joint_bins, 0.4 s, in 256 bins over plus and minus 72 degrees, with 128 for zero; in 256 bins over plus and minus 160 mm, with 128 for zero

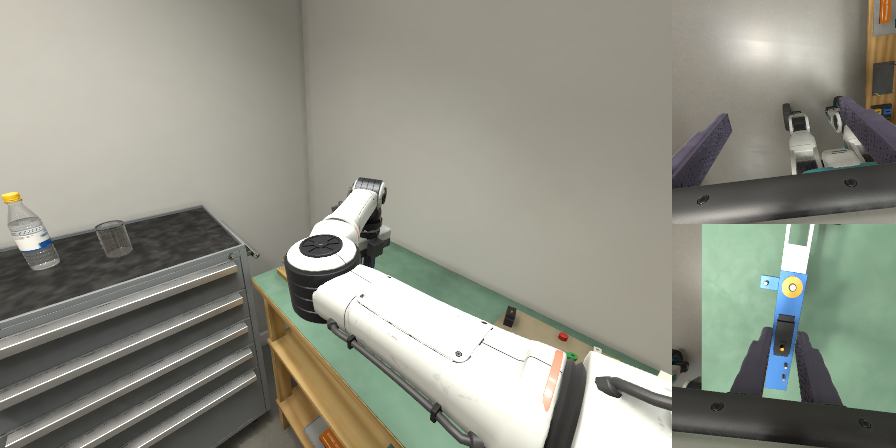R joints 86 -7 87 67 97 90 -59, 540 -472 111, 4 0 -100, -2 -100 -1, 28. L joints 125 39 -99 102 -61 98 -117, 409 163 319, 0 0 -100, 0 -100 0, 128. Torso joints 409. Base. Head -40 25. Camera 141 -59 560, 70 -58 -42, -64 -77 0

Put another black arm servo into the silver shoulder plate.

131 131 126 150 124 134 122 56 128 128 128 128 128 128 128 255 128 128 128 128 128 128
